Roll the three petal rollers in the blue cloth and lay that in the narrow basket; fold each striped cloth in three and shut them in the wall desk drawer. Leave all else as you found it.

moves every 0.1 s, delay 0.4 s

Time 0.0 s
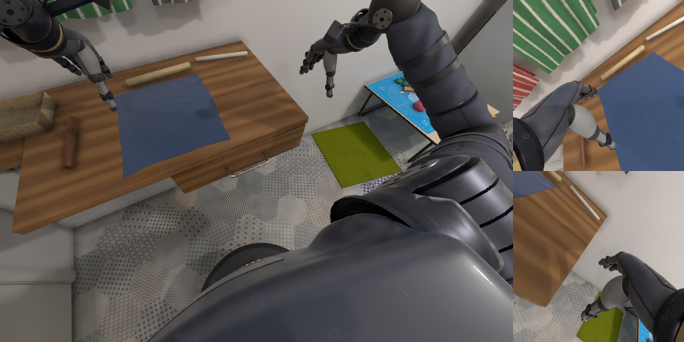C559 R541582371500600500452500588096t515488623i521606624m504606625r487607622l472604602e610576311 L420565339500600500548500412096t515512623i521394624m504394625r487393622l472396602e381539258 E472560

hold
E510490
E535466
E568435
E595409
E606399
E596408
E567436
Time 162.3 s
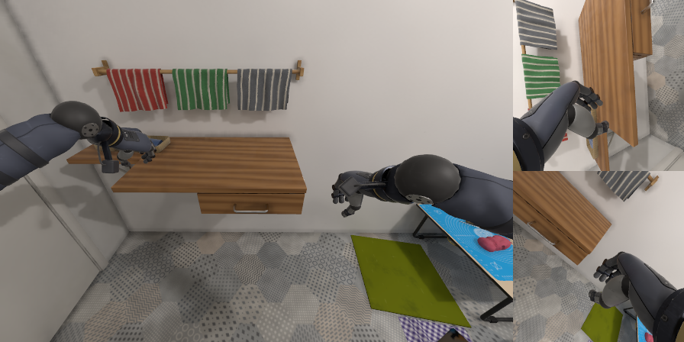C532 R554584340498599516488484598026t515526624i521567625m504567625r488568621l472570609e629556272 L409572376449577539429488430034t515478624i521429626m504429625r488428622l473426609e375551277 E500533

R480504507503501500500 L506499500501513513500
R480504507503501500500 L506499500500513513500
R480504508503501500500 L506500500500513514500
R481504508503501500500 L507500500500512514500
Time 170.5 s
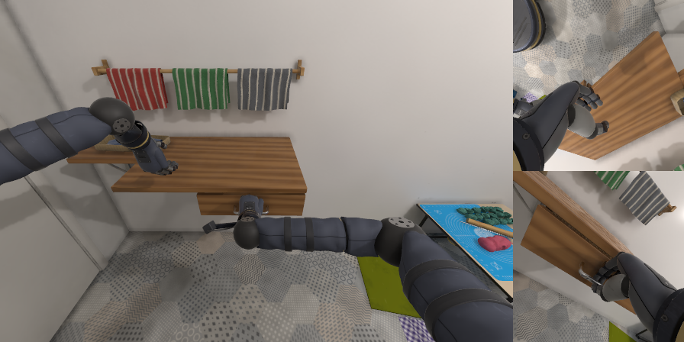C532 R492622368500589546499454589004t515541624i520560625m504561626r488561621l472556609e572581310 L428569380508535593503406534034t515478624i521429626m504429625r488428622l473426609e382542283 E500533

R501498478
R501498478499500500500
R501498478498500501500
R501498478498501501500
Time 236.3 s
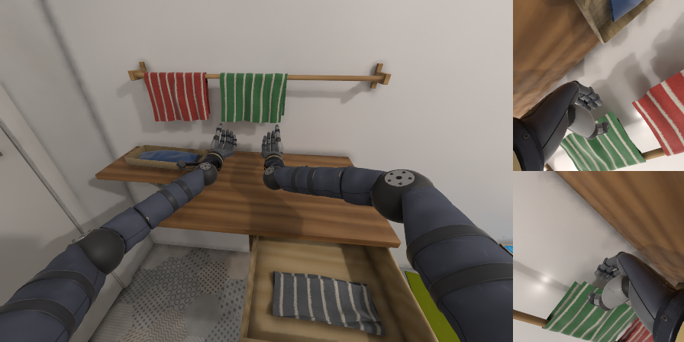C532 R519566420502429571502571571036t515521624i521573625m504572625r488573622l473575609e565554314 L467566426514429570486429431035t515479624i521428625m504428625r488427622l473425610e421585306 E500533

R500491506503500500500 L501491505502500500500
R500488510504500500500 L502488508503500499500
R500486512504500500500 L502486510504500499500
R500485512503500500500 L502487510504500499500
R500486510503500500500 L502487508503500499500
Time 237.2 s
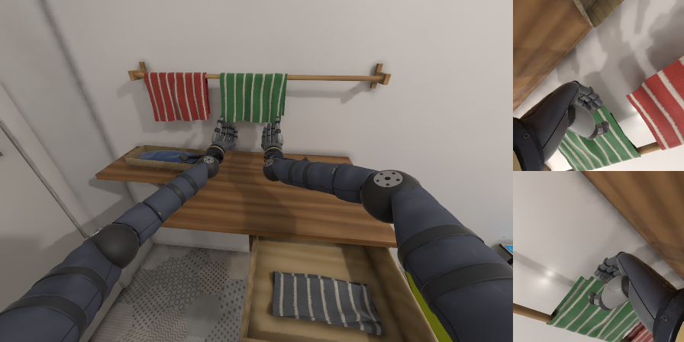C532 R519558425502425566502566575036t515521624i521573625m504572625r488573622l473575609e560555315 L468559430513425565485434426035t515479624i521428625m504428625r488427622l473425610e427584308 E500533

hold
hold
hold
hold
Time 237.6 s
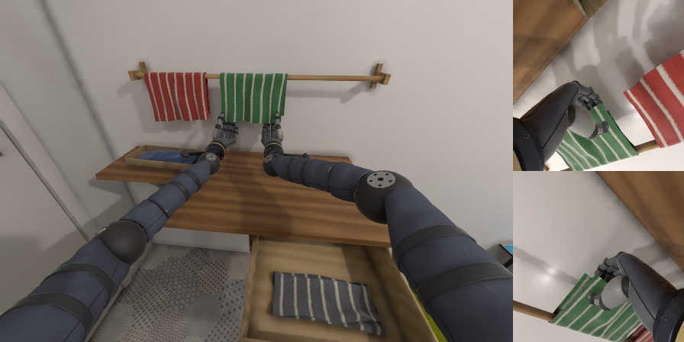C532 R519555427502424565502565576036t515521624i521573625m504572625r488573622l473575609e557555315 L468557432512423563485436425035t515479624i521428625m504428625r488427622l473425610e431582310 E500533

hold
hold
hold
hold
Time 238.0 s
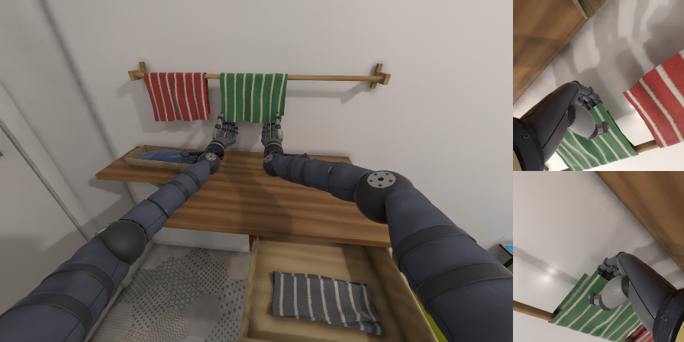C532 R519555427502424565502565576036t515521624i521573625m504572625r488573622l473575609e557555315 L468557432512424563485436425035t515479624i521428625m504428625r488427622l473425610e431582310 E500533

hold
hold
hold
Ri500499500m500499500r500499500l500499500 Lm500501500r500501500l500499500
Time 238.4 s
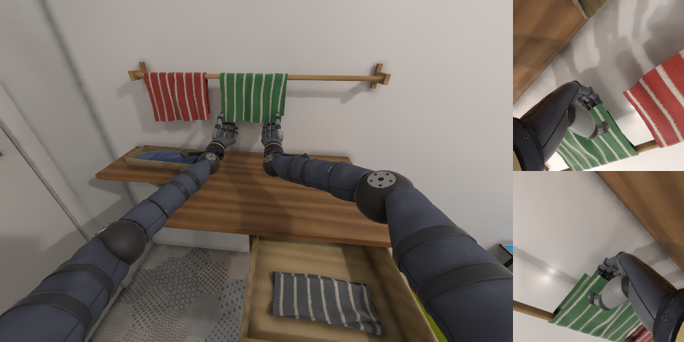C532 R519555427502424565502565576036t515521624i521573625m504572625r488573622l473575609e557555315 L468557432512424563485436425035t515479624i521428625m504428625r488427622l473425610e431582310 E500533

Rt500504500i500495500m500495500r500495500l500494500 Lt500495500i500504500m500505500r500505500l500503500
Ri500495500 L500499499m500505500r500505500
Ri500495500m500495500r500495500l500495500 Li500504500m500505500r500505500l500504500
Rt500503500i500495500m500495500r500495500l500495500 Lt500496500i500504500m500505500r500505500l500504500
Rt500503500i500495500m500495500r500495500l500495500 Lt500496500i500504500m500505500r500505500l500504500
Rt500503500i500494500m500495500r500495500l500496500 Lt500496500i500504500m500506500r500505500l500505500
Rt500503500i500494500m500495500r500495500l500496500 Lt500496500i500504500m500506500r500505500l500505500
Rt500504500i500494500m500495500r500495500l500496500 Lt500496500i500504500m500506500r500505500l500506500
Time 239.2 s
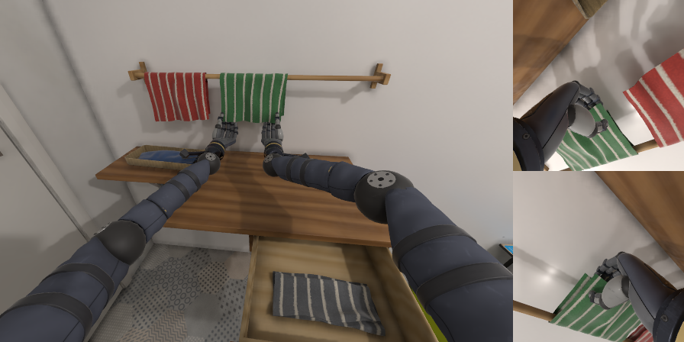C532 R519555427502424565502565576026t515525624i521567626m504566625r488567622l472569609e557555315 L468557432513424563485436425025t515474624i521433625m504434626r488433622l473428610e431582310 E500533

Rt500504500i500494500m500495500r500495500l500496500 Lt500496500i500504500m500506500r500506500l500506500
Rt500504500i500494500m500495500r500495500l500496500 Lt500496500i500504500m500506499r500506500l500506500
Rt500504501i500494500m500495500r500495500l500496500 Lt500496500i500505500m500506499r500506500l500506500
Rt500504500i500493499m500495500r500495500l500496500 Lt500496500i500505500m500505500r500506500l500506499
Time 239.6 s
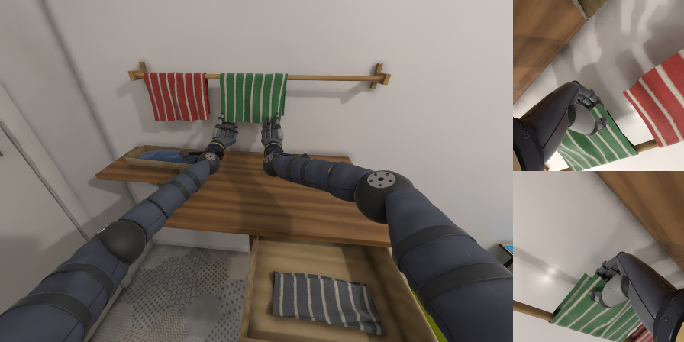C532 R519555427502424565502565576016t515529624i521559626m504560625r488561622l472563609e557555315 L468557432512424563485436425014t515469624i521438625m504441626r488440622l473434610e431582310 E500533

Rt500505500i500493498m500495500r500495500l500496500 Lt500496500i500505500m500504500r500506500l500506499
Rt500506500m500495500r500495500l500496500 Lt500495500i500505500m500504500r500505500l500506500
Rt500506500m500495500r500495500l501495500 Lt500495500i500505500
Rt500508499l501495500 Lt500494500i500506499l500504500
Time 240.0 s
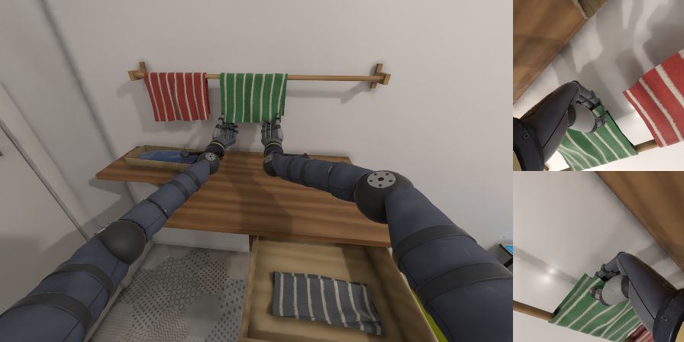C532 R519555427502424565502565576004t515534625i521553626m504553625r488554622l472558609e557555315 L468557432512424563485436425002t515464624i521443625m504449625r488447622l472442610e431582310 E500533

Rt501512496i499494498m500497498l500496500 Lt500492499i500506498
Rt502526490i499487495m500493496 Lt500489496i500507497m500504498
Rt504537482i498480491m501490494 Lt502476490i499514495m501508496
Rt505539480i497479490m501489494 Lt504465482i497521491m501511494
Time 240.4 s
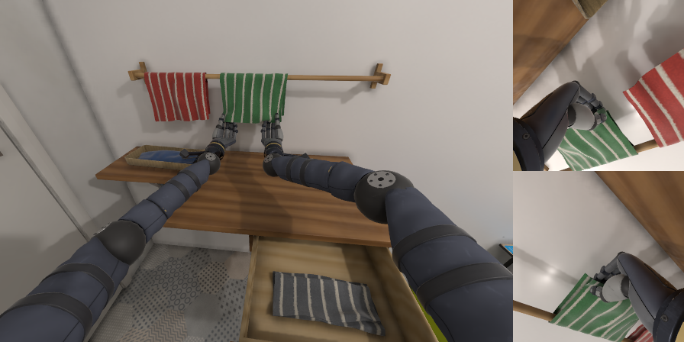C532 R519555427502424565502565576000t515535626i521550626m504548626r488548622l472552609e557555315 L468557432512424563485436425000t515462625i521447626m504451626r487453622l472449609e431582310 E500533

Lt504462480i496522490m501511494
Rt506536481
R500500499 L500500499i496521490
hold
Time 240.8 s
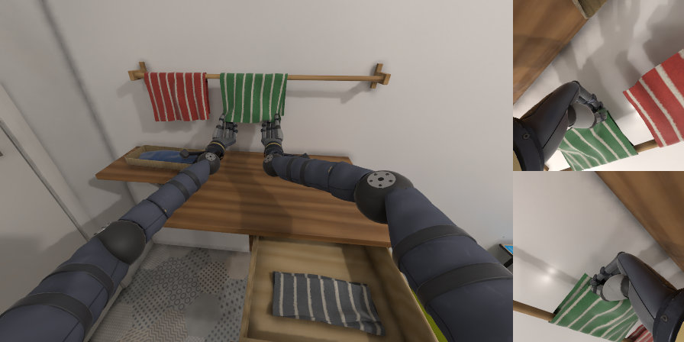C532 R519555427502424565502565576000t514539625i522548625m504548626r488547622l472549609e557555315 L468557432512424563485436425000t516460625i523448626m505452626r487453622l472451609e431582310 E500533

R500499499 L500500499
R500499499
L500500499
R500500499
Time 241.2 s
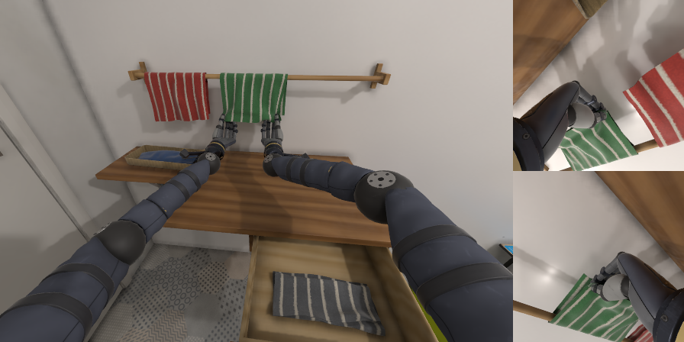C532 R519556427502424565502565576000t514540625i521548625m506548626r488547622l472549609e557555315 L468557432512424563485436425000t516460625i522449626m504453626r487453622l472451609e431582310 E500533

L500499499
R500500499 L500499499
hold
L500500499
hold
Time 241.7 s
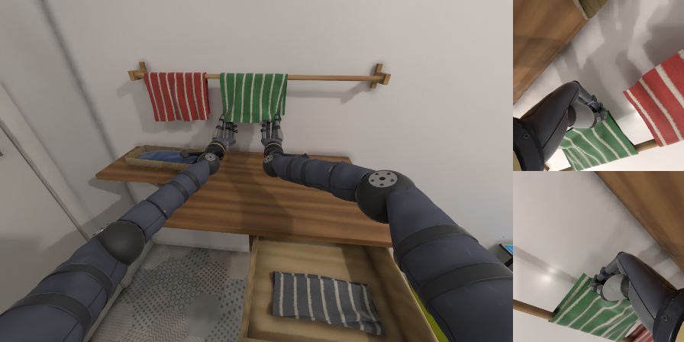C532 R519555427502424565502565576000t514540625i521548625m506548626r488547622l472549609e558555315 L468557431513424563485436425000t516460625i522449626m504454626r487453622l472451609e430583309 E500533

hold
hold
hold
hold
hold
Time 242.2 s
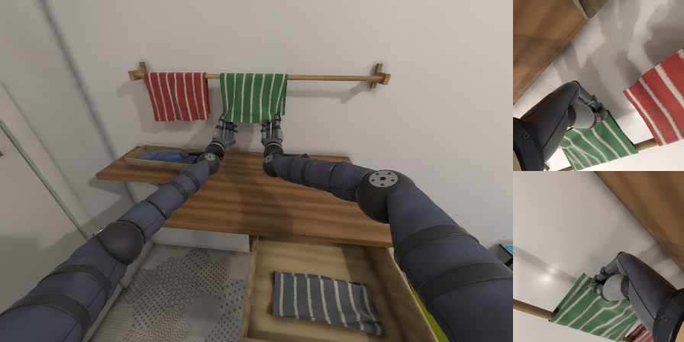C532 R519555427502424565502565576000t514540625i521548625m506548626r488547622l472549609e558555315 L468557431512424563485436425000t516460625i522449626m504454626r487453622l472451609e430583309 E500533

hold
hold
R500499499
hold
hold
hold
hold
hold
hold
hold
hold
hold
hold
hold
R500500500
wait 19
R500497493497500500500 L499495494497500500500
R500493487494500500500 L499490488494500501500
R499488481492500500500 L498485482491500502500
R498486477489500500500 L498484478489500502500
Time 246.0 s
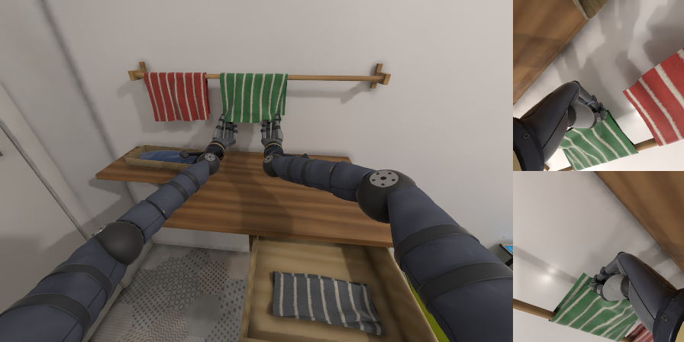C532 R519555426502424565502565576000t514540625i521548625m506548626r488547622l472549609e558555315 L468557431512424563485436425000t516460625i522449626m504454626r487453622l472451609e430583309 E500533

R498484475487500500500e522467492 L497483477487500503500
R499479475485500500500 L497480477485500503500
R499476476484500500500 L497476478484500503500
R498474477484500501500 L498474479483500503500
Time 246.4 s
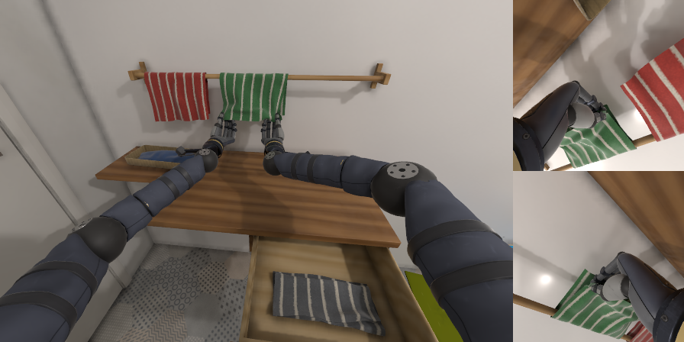C532 R519553421502430572501572570000t514540625i521548625m506548626r488547622l472549609e567546313 L468552425514430570487428432000t516460625i522449626m504454626r487453622l472451609e416573308 E500533

R498474479484500501500 L498473480483500503500
R499473481484500500500 L498473481484500502500
R498472483484500500500 L497474483484500502500
R499472484484501501500 L498473484484500503500
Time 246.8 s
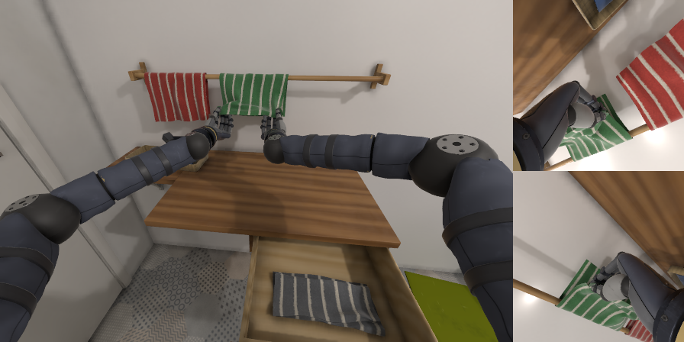C532 R518545411501448586501586552000t514539625i521548625m506548626r488547622l472549609e575531309 L467545416516448584491415449000t516459625i522448626m504454626r487453622l472451609e406554305 E500533

R499473486483501501500 L499473486484500503500
R499474488483500500500 L500473488483500503500
R499474489484500500500 L499473490483500503500
R499473490484500501500 L499473491484500502500i497523489
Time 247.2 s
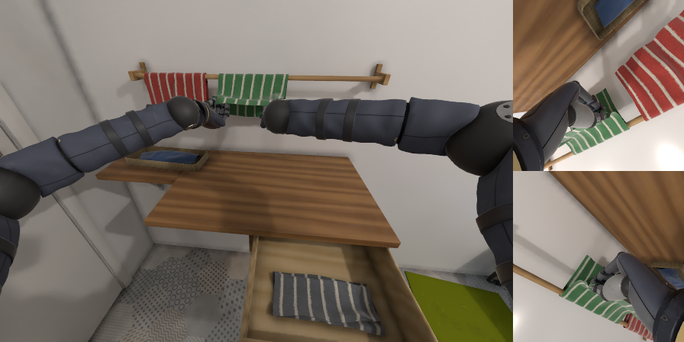C532 R518535404501467594501594533000t514539625i521548625m506548626r488547622l472549609e576522305 L466535409518467593494406467000t516459625i522448626m504454625r487453622l472451609e404542303 E500533

R500474492484500501500 L499475492485500502500
R500477493485500500500e479487496 L500477493486500503500
R500480494488501500500 L500480494488500503500
R500485495491501500500 L500484495491499502500
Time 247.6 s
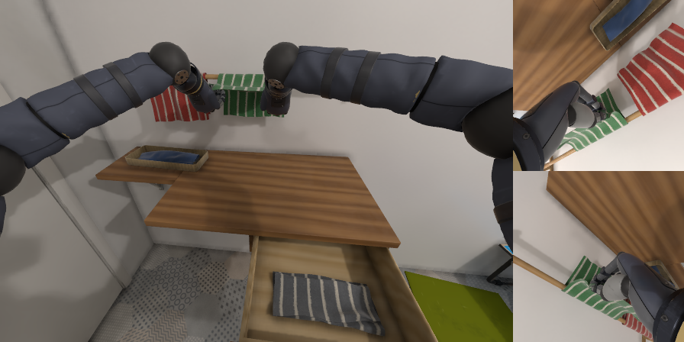C532 R517523398502493600501600506000t514539625i521548625m506548626r488547622l472549609e572513301 L465523403519494598499400494000t516459625i522448626m504454625r487453622l472451609e410528301 E500533

R500491497494500500500 L499490497494499501500
R500496499
hold
L500500500
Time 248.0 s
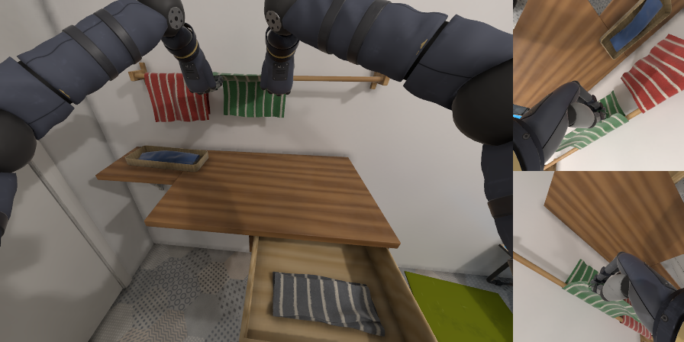C532 R517515395502514599500599486000t514539625i521548625m506548626r488547622l472549609e563509299 L465515400519514597503401514000t516458625i521448626m504454625r487453622l472451609e420520302 E500533

hold
hold
R500500500 B493500500
B479500499
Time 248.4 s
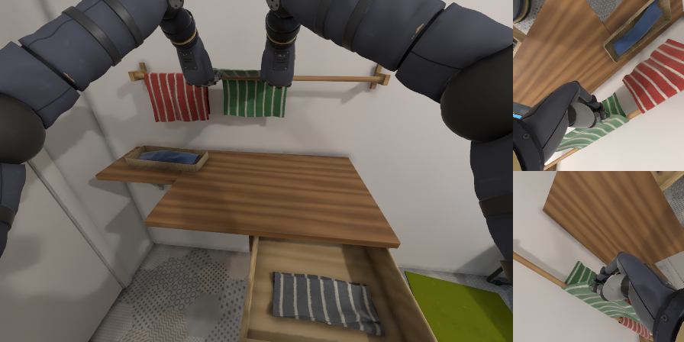C532 R517514394502517598500598483000t514539625i521548625m506548626r488547622l472549609e562509299 L465514400519518597504402517000t516458625i521448626m504454625r487453622l472451609e422519302 E500533

B464500499
R500495492 B453500499
B445500499
B442500499
B445500499
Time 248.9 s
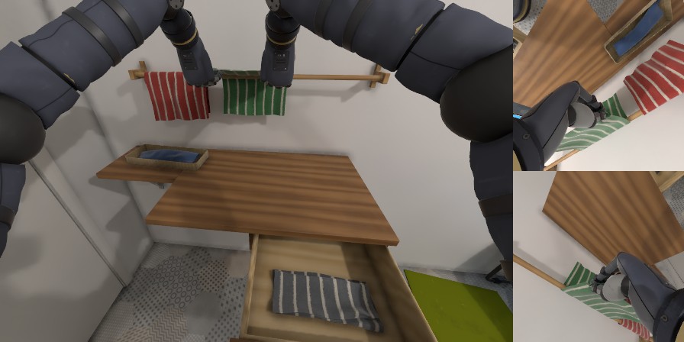C533 R517515394502518598500598482000t514539625i521548625m506548626r488547622l472549609e562509297 L465515400519518597503402518000t516458625i521448626m504454625r487453622l472451609e422519300 E500533

B454500499
B466500500
B481500500
B493500495
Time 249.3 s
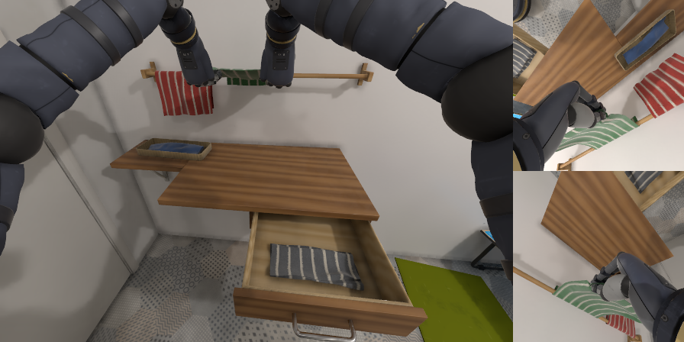C532 R517513394502517599500599483000t514539625i521548625m506548626r488547622l472549609e562509298 L465513400519517597503401517000t516458625i521448626m504454625r487453622l472451609e422519300 E500533

B498500482
B496500465
R504499499 L504499499 B493500449
B491500439
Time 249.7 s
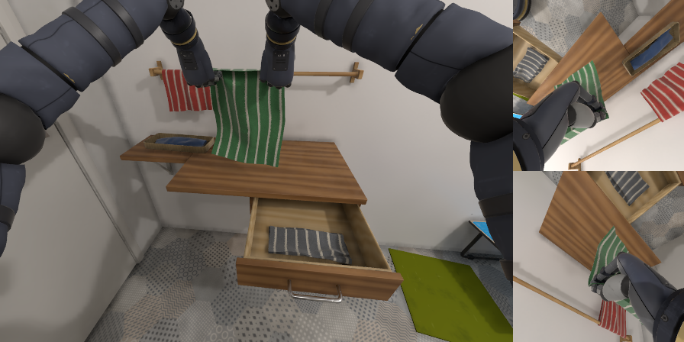C532 R517513394502517599500599483000t514539625i521548625m506548626r488547622l472549609e562509300 L465513400519517597503401517000t516458625i521448626m504454625r487453622l472451609e422519303 E500533

R503498497 L503498498 B490500437
B491500443
L498501501 B493500455
B496500472
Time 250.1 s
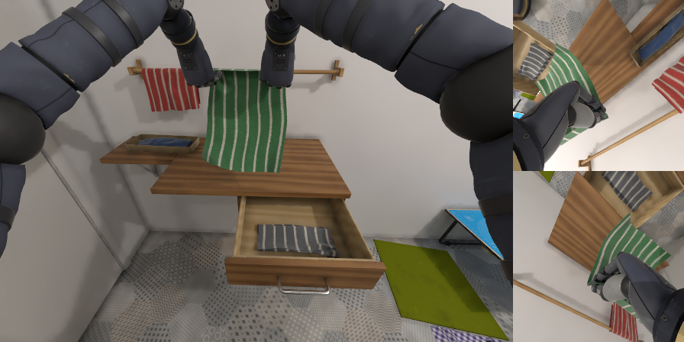C532 R517514394502517598500598483000t514539625i521548625m506548626r488547622l472549609e565509297 L465514400519518597503402517000t516458625i521448626m504454625r487453622l472451609e424519303 E500533

R498500500 L497499499
R496500500 L496500499
hold
R499500500
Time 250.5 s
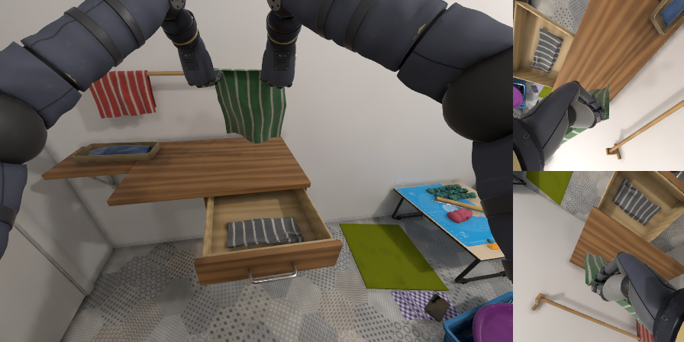C532 R517514394502517598500598483000t514539625i521548625m506548626r488547622l472549609e563509299 L465514400518518597504402517000t516458625i521448626m504454625r487453622l472451609e422519302 E500533

hold
hold
hold
hold
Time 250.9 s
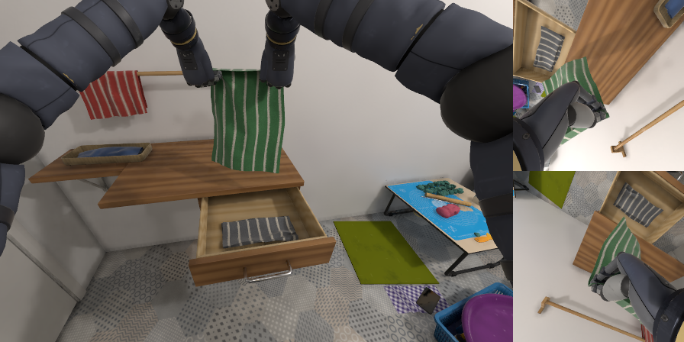C532 R517514394502517598500598483000t514539625i521548625m506548626r488547622l472549609e562509299 L465514400518517597503402517000t516458625i521448626m504454625r487453622l472451609e422519302 E500533

hold
hold
hold
hold
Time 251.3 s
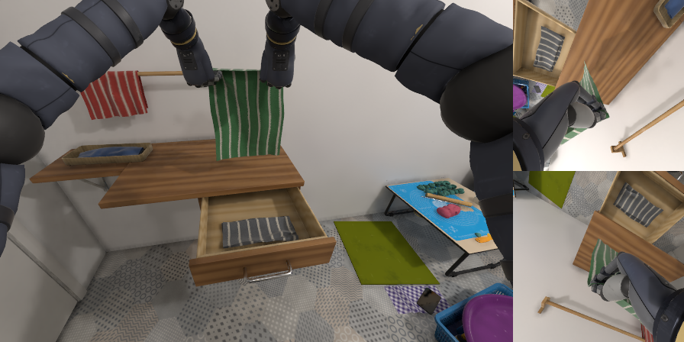C532 R517514394502517598500598483000t514539625i521548625m506548626r488547622l472549609e562509299 L465514400519517597503402517000t516458625i521448626m504454625r487453622l472451609e421519302 E500533

hold
hold
hold
hold
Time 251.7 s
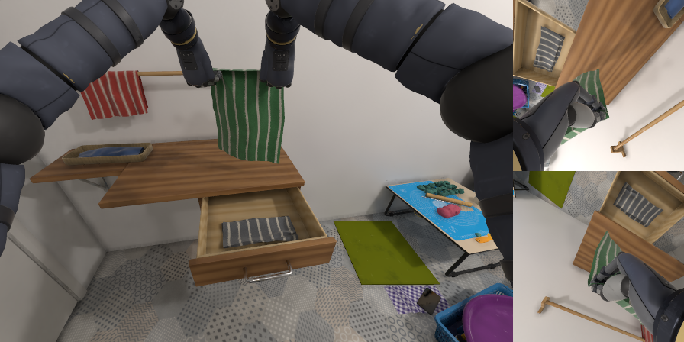C532 R517514394502517598500598483000t514539625i521548625m506548626r488547622l472549609e562509299 L465514400519517597503402517000t516458625i521448626m504454625r487453622l472451609e421519302 E500533

hold
hold
hold
hold
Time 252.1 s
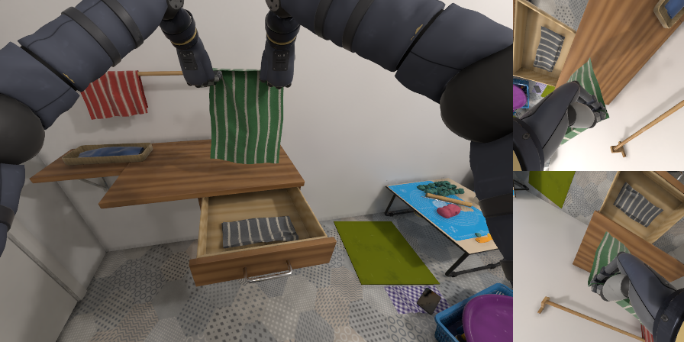C532 R517514394502517598500598483000t514539625i521548625m506548626r488547622l472549609e562509299 L465514400519517597503402517000t516458625i521448626m504454625r487453622l472451609e421519302 E500533

hold
hold
hold
hold
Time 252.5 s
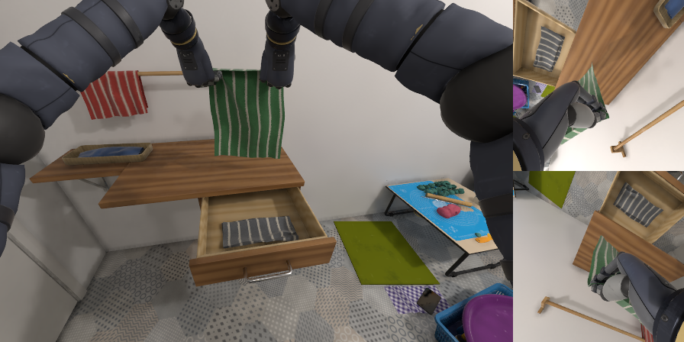C532 R517514394502517598500598483000t514539625i521548625m506548626r488547622l472549609e562509299 L465514400519517597503402517000t516458625i521448626m504454625r487453622l472451609e421519302 E500533

hold
hold
hold
hold
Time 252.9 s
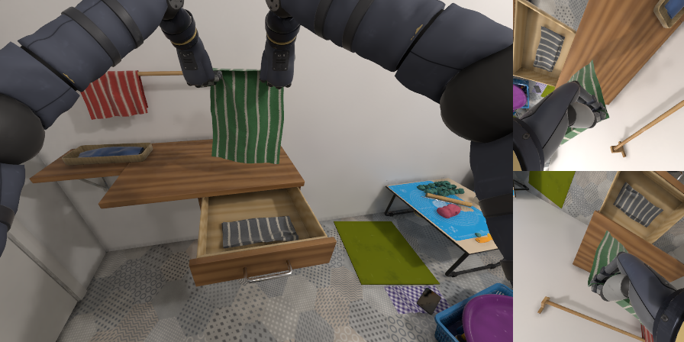C532 R517514394502517598500598483000t514539625i521548625m506548626r488547622l472549609e562509299 L465514400519517597503402517000t516458625i521448626m504454625r487453622l472451609e421519302 E500533

hold
hold
hold
hold
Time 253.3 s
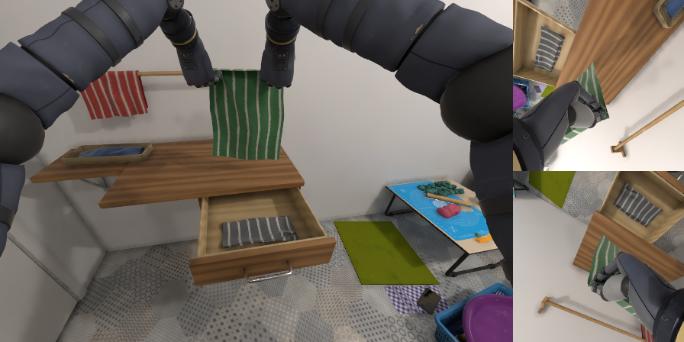C532 R517514394502517598500598483000t514539625i521548625m506548626r488547622l472549609e562509299 L465514400519517597503402517000t516458625i521448626m504454625r487453622l472451609e421519302 E500533

hold
hold
hold
hold
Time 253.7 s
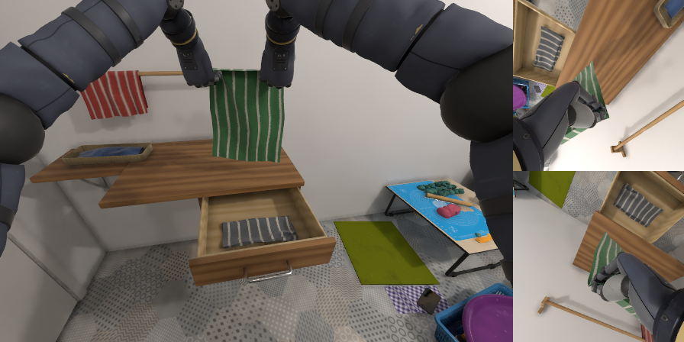C532 R517514394502517598500598483000t514539625i521548625m506548626r488547622l472549609e562509299 L465514400519517597503402517000t516458625i521448626m504454625r487453622l472451609e421519302 E500533

hold
hold
hold
hold
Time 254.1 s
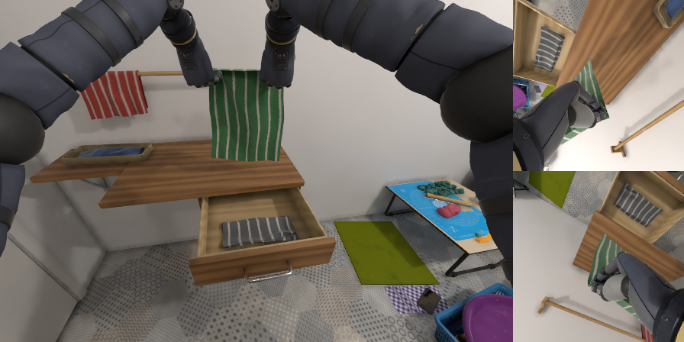C532 R517514394502517598500598483000t514539625i521548625m506548626r488547622l472549609e562509299 L465514400519517597503402517000t516458625i521448626m504454625r487453622l472451609e421519302 E500533

hold
hold
R502501496499499500500 L501500495499499500500
R504502492497497500500 L503501489498498500500
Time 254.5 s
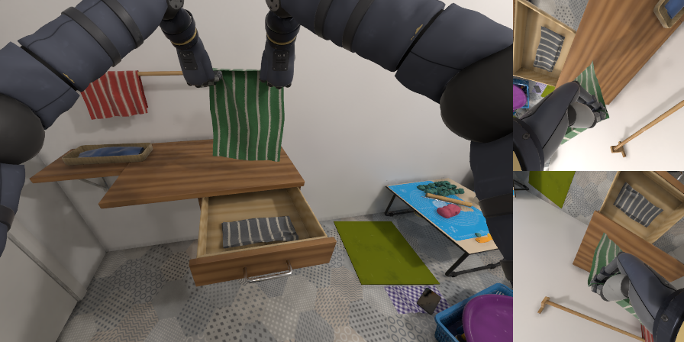C532 R517514394502517598500598483000t514539625i521548625m506548626r488547622l472549609e562509299 L465514400519517597503402517000t516458625i521448626m504454625r487453622l472451609e421519302 E500533

R506502488495496500500 L505502484497497501500
R507502486495495500500 L506502481495496501500
R508504485494494499500 L506503480495495500500
R508504485494494499500 L506503479495495500500
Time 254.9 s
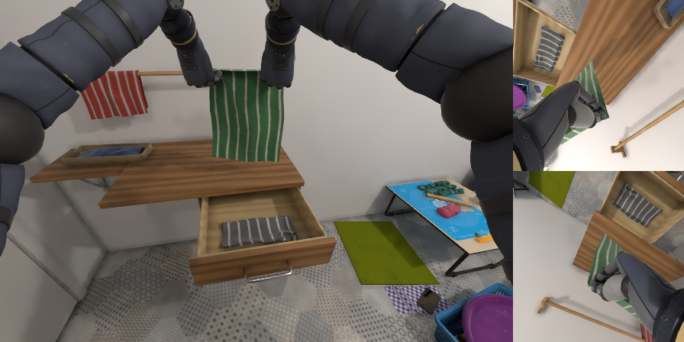C532 R517514393501518598500598482000t514539625i521548625m506548626r488547622l472549609e563509299 L465514399518518597503402518000t516458625i521448626m504454625r487453622l472451609e421519301 E500533

R507505486493495500500 L505503479495496500500
R507506486493495500500 L505503480495496500500
R506509487493495499500 L505504480495495500500
R506511490493495499500 L506506481494495501500
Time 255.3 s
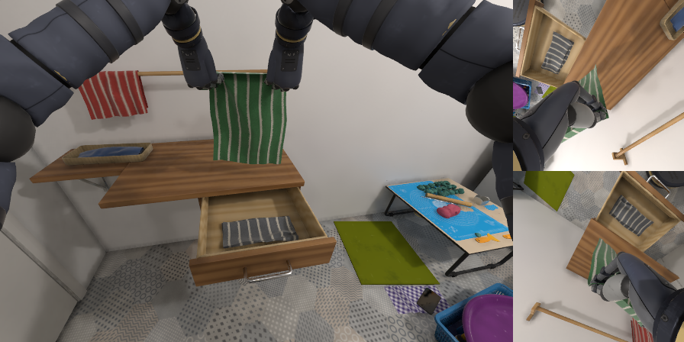C532 R520516387493526596503596474000t514539625i521548625m506548626r488547622l472549609e571509298 L467515390511524596503403524000t516458625i521448626m504454625r487453622l472451609e420517300 E500533

R505513492493496499500 L505508482493496501500
R504515494493497499500 L505511483493496500500e501497498
R502516495493498499500e503503501 L504514485493496500500
R502515496494498499500 L503515488493497500500
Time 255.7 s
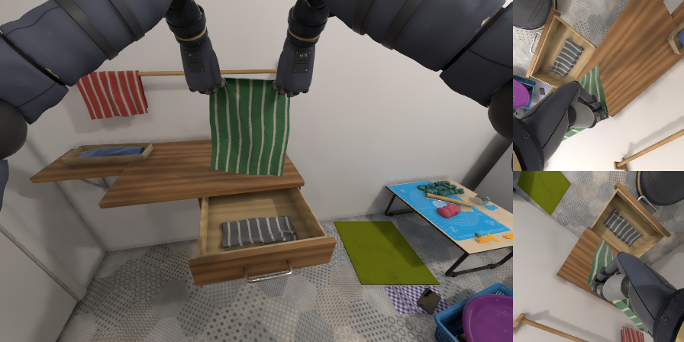C532 R522519381486536592506593465000t514539625i521548625m506548626r488547622l472549609e576510298 L469517381505531595501405531000t516458625i521448626m504454625r487453622l472451609e420516299 E500533

R501515498494498499500 L503517490492498500500
R501517499494499499500 L502519493492498500500
R501517499494499499500 L502520495493498500500
R501516499494499499500 L501520496493498499500
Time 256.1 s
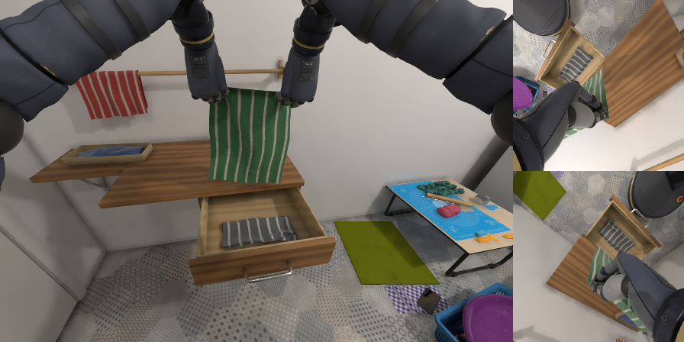C532 R524525379483544588509590457000t514539625i521548625m506548626r488547622l472549609e578512298 L471522375500539592500408539000t516458625i521448626m504454625r487453622l472451609e420515299 E500533

R501516499494499499500 L501520496493499499500
R500516499495499499500 L501520496493499500500
R500515499495499499500 L501518497494499500500
R500513499495499499500 L501516497494499500500
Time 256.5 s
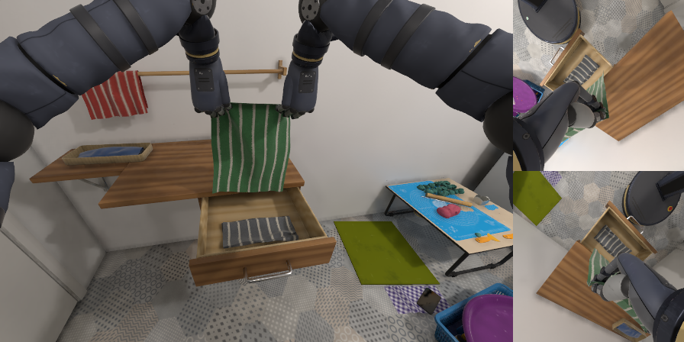C532 R524534378482553583511585449000t514539625i521548625m506548626r488547622l472549609e578515300 L472531371497550586498413550000t516458625i521448626m504454625r487453622l472451609e420519301 E500533

R500510499496499499500 L501512497495499500500
R500507499498499499500e499500500 L501509498497499500500
R500504500 L500505499
hold
